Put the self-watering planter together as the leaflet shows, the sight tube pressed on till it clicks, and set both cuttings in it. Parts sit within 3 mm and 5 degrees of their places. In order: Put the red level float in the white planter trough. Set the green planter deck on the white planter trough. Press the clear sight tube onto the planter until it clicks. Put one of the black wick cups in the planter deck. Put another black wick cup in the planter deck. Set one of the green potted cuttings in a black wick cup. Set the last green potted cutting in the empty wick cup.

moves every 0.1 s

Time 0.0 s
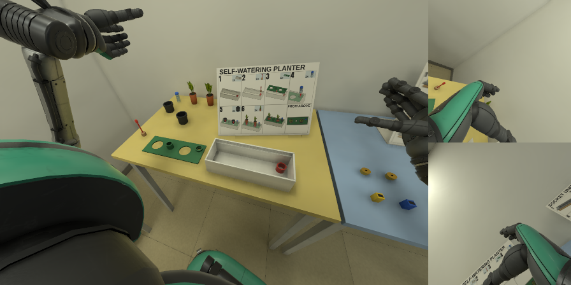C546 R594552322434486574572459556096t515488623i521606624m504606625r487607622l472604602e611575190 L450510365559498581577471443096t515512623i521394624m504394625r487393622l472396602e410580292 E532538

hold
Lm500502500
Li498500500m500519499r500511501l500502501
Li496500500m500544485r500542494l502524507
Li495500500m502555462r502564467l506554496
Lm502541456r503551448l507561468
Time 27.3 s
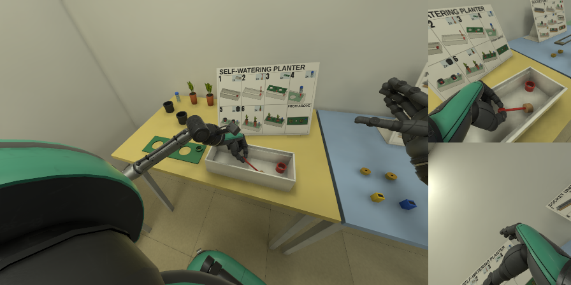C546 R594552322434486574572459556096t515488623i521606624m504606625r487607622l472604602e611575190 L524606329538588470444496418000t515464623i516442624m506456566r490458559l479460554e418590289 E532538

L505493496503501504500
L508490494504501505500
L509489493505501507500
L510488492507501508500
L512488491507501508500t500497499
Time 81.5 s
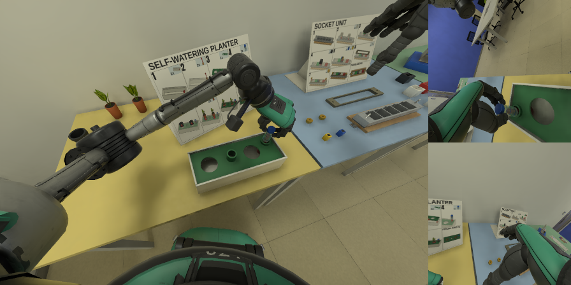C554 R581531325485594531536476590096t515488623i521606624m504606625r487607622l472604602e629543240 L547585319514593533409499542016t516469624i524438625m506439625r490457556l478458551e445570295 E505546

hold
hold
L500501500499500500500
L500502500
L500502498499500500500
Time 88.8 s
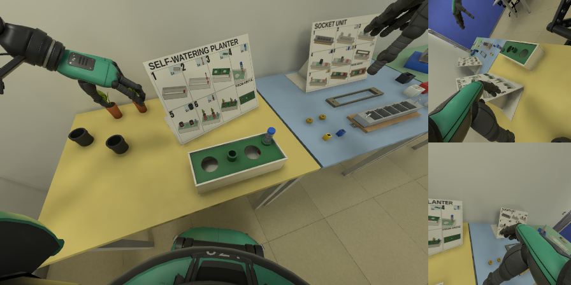C554 R581531325485594531536476590096t515488623i521606624m504606625r487607622l472604602e629543240 L437566331496596528400499491088t515505624i523401625m506402625r490460566l478461560e378543248 E505546

L462505503501495501500e501520488
L452510503501493500500e505535489
L446514503501492500500e506532488
L445518503500493501500
L448521503500494501500
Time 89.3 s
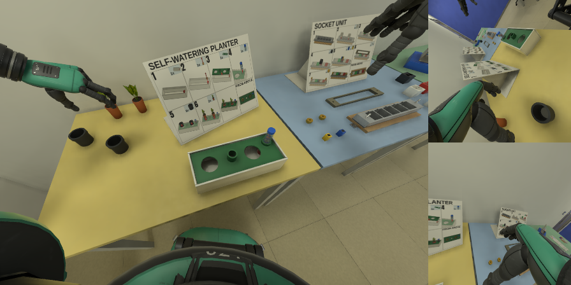C554 R581531325485594531536476590096t515488623i521606624m504606625r487607622l472604602e629543240 L412571333494595530402500480088t515505624i523401625m506402625r490460566l478461560e380557242 E505546

L450525503500495501500
L451528503500495501500
L452530504501495501500
L455531503501495501500
L458529503501495501500
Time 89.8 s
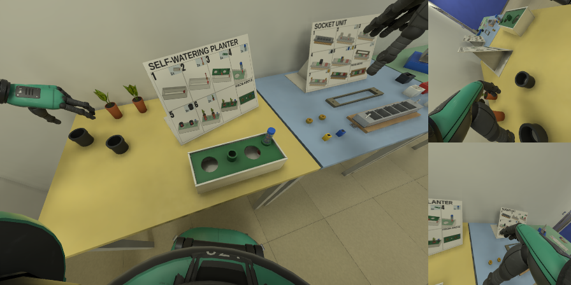C554 R581531325485594531536476590096t515488623i521606624m504606625r487607622l472604602e629543240 L388584335491595531404500472088t515505624i523401625m506402625r490460566l478461560e382563239 E505546

L464525503500496501500e499498503
L472520502500497501500
L483512501
L494505500500499500500
L499500500
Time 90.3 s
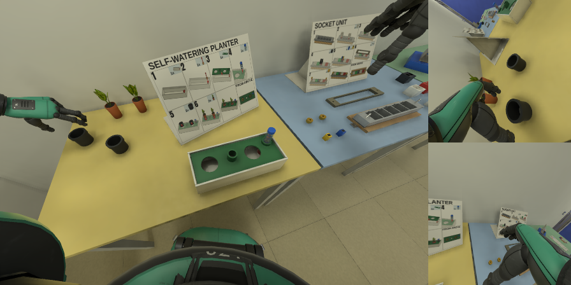C554 R581531325485594531536476590096t515488623i521606624m504606625r487607622l472604602e629543240 L373594336489595531406500466088t515505624i523401625m506402625r490460566l478461560e382563240 E505546

hold
hold
Lm500503500
Lt500502500i497497500m499519497
Lt500505500i494495499m498545478
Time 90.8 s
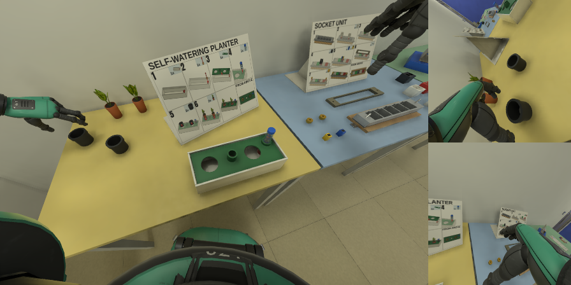C554 R581531325485594531536476590096t515488623i521606624m504606625r487607622l472604602e629543240 L373594336489595530406500466086t515505624i523400625m506407625r490460566l478461560e382562240 E505546

Lt500507499i493494498m499548460
Li495496499m501532456
Lm502512471
hold
Lm500501496
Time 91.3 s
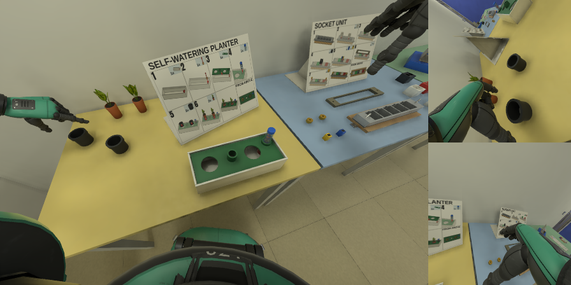C554 R581531325485594531536476590096t515488623i521606624m504606625r487607622l472604602e629543240 L373594336489595530406500466072t515512623i516394624m506457575r490460566l478461560e382563240 E505546

hold
hold
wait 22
L500509499t500491502i499510502
L500517499
L500518499501500501500t500492501i499509501
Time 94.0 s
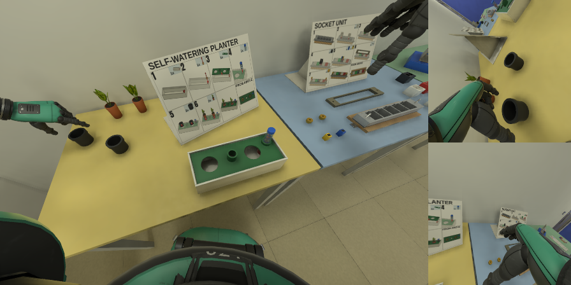C554 R581531325485594531536476590096t515488623i521606624m504606625r487607622l472604602e629543240 L373598336489595530406500466061t515506625i515402625m506457575r490460566l478461560e382564240 E505546

L500515500t500496500i500505500
L500514500500500500500t500497500
L500513499t500501500i501500500
L500508499t500490501i500510501m501500498r500500499l501500499
L500503500t500499500i500501500m501500500r500500501l501500500
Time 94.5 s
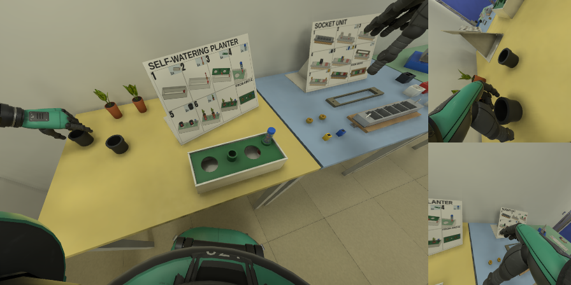C554 R581531325485594531536476590096t515488623i521606624m504606625r487607622l472604602e629543240 L373605336489594531406500466049t515498625i515411626m506457574r490460565l479461560e384567239 E505546

Lt500495500i500506500r499500500l500500499
Lt501484500i501516500m500500498r500500498l500500498
Lt500501499i500500499m499500500r500500501l500501500
Lt500500499i500500499r500500501l500500501
Lt500502499i500505499
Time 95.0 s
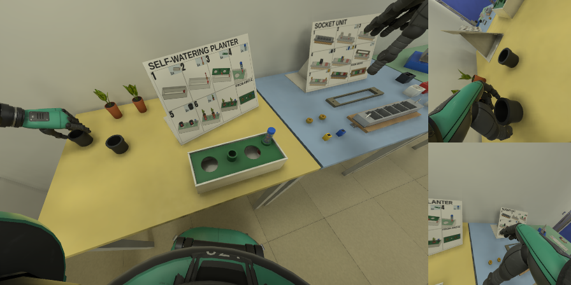C554 R581531325485594531536476590096t515488623i521606624m504606625r487607622l472604602e629543240 L373605336489594531406500466043t515494625i515416625m506457574r490460566l479461559e384567240 E505546

Lt501490500i501516499m500500498r500500498l500499498
Lt500499500i500501500m501500500r500500499l501500500
Lt500497500i500501500
Lt500489500i500508499m500499500l501500500
Lt500482498i501518497m500500497r500500497l500500497
L501497500t501479498i502521496
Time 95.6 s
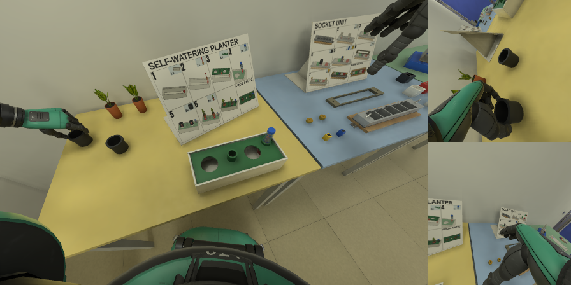C554 R581531325485594531536476590096t515488623i521606624m504606625r487607622l472604602e629543240 L373605336489594531406500466036t515490625i515422625m506456572r490460565l479461558e384567240 E505546

L502485500t501479497i502522496m500500497r500500497
L506473499t501479497m500500497r500500497l501499498
L521469497500503500500m500500497l501499498
L536471495500506500500m500500497r500500497l501499498
L544472494500507500500m500500497r500499497l500500498e499499494
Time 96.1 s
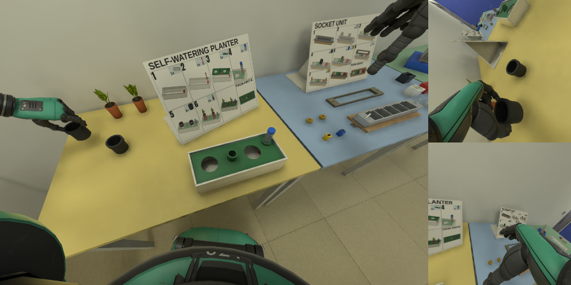C554 R581531325485594531536476590096t515488623i521606624m504606625r487607622l472604602e629543240 L381593335490594532405500470035t515490624i514423625m506457568r490460560l479460554e383565238 E505546

L547473493500507500500e498497495
L549473493500507499500m500500497r500499498l500500498
L549473493500507499500
L550475493500507499500
L551478493499507499500m500499499r499499499l500499499
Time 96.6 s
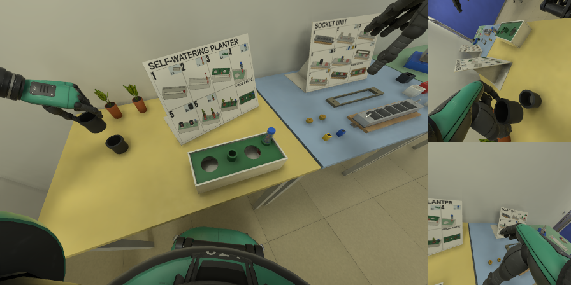C554 R581531325485594531536476590096t515488623i521606624m504606625r487607622l472604602e629543240 L405580331493594533402499481035t515490624i514423625m506456564r490459557l479460552e382564238 E505546

L553481493499507499500
L553484493500507499500
L554487493501508499500r500499499l500499499e495482510
L554490493501508499500
L552494493500508499500
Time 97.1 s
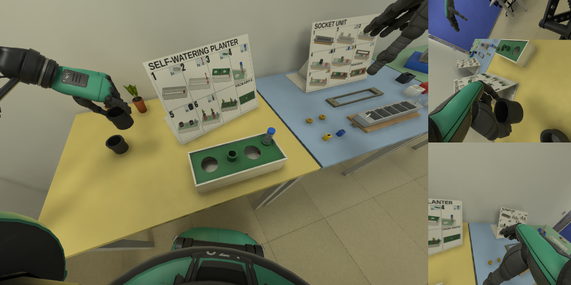C554 R581531325485594531536476590096t515488623i521606624m504606625r487607622l472604602e629543240 L437571326497594533400499496036t515490624i514423625m506456563r490458556l478458551e379555243 E505546

L548497493500507499500e498479517
L548498493500507498500e507504524
L552499493500507498500e517526533
L556500494500508499500
L557500493501508499500
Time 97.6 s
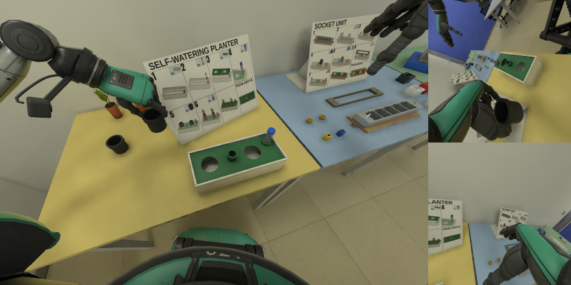C554 R581531325485594531536476590096t515488623i521606624m504606625r487607622l472604602e629543240 L464571322502595532400499510036t515490624i514423625m506456563r490457556l478458551e385558259 E505546

L556499492501508499500
L555499491500508499500
L555499492500508499500
L556500492500508499500
L556500492500508500500
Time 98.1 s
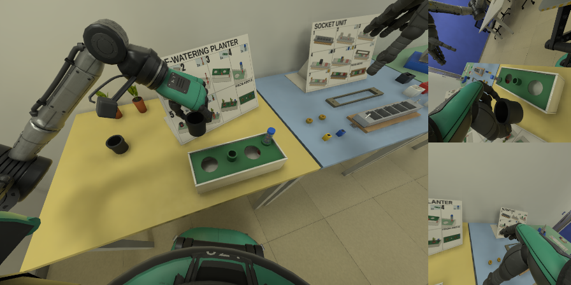C554 R581531325485594531536476590096t515488623i521606624m504606625r487607622l472604602e629543240 L492570318507594532403499523036t515490624i514423625m506456563r490457556l478458551e404567279 E505546

L555500492500507499500
L555501492500508499500
L555503492501509499500t500479497r500499500
L552509492501508499500
L548516493500506499500
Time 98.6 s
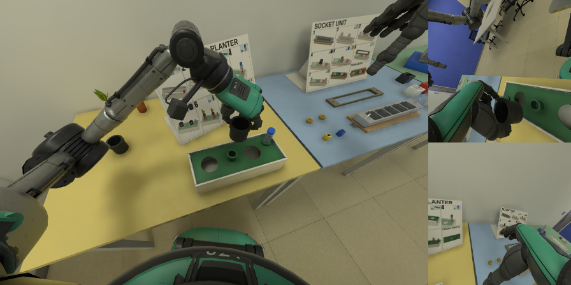C554 R581531325485594531536476590096t515488623i521606624m504606625r487607622l472604602e629543240 L524572313512594531408499539036t514490624i514423625m506456563r490457556l478458551e428569292 E505546

L534523495500504499500
L517528498
L504523500
L499510500
hold
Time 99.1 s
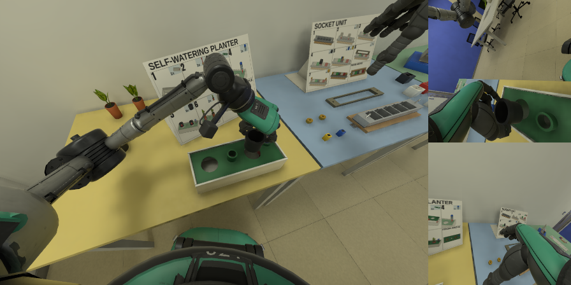C554 R581531325485594531536476590096t515488623i521606624m504606625r487607622l472604602e629543240 L534583311513594530409499542036t514490624i514423625m506456563r490457556l478458551e434573291 E505546

hold
L500501500
L502508497499500501500
L504514495
L503516496
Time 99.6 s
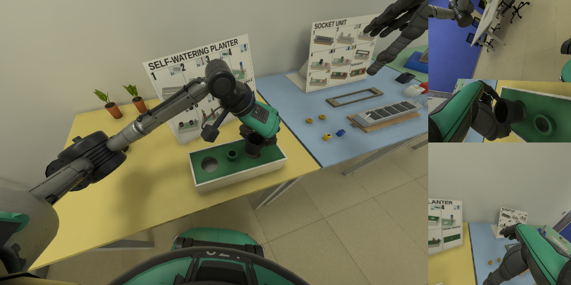C554 R581531325485594531536476590096t515488623i521606624m504606625r487607622l472604602e629543240 L535586310513595529409499542036t514490624i514423625m506456563r490457556l478458551e434574290 E505546

L501516497
L500517498
L499519499
L499521500
L499520500500500501500
